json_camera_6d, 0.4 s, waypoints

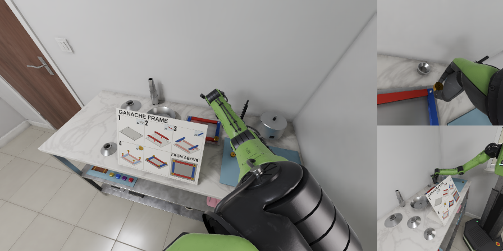R 192 -58 898, 0 67 74, 76 -48 44, 12, tips 15 29 124, 15 66 125, 7 45 62, -10 43 56. Base. Head -38 48. Camera 712, 0 -67 -74
{"arm": {"position": [0.192, -0.058, 0.898], "rotation": [-0.647, -0.565, 0.512, 0.762, -0.478, 0.436], "gripper": 0.012, "thumb": [0.015, 0.029, 0.124], "index": [0.015, 0.066, 0.125], "middle": [0.007, 0.045, 0.062], "ring": [-0.010, 0.043, 0.056]}, "base": [0.000, 0.000, 0.000], "head": [-0.663, 0.839]}

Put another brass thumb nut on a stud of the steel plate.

{"arm": {"position": [0.193, -0.048, 0.910], "rotation": [-0.646, -0.564, 0.515, 0.764, -0.481, 0.431], "gripper": 0.000, "thumb": [0.016, 0.041, 0.121], "index": [0.017, 0.054, 0.122], "middle": [0.007, 0.045, 0.062], "ring": [-0.010, 0.043, 0.056]}, "base": [0.000, 0.000, 0.000], "head": [-0.662, 0.839]}
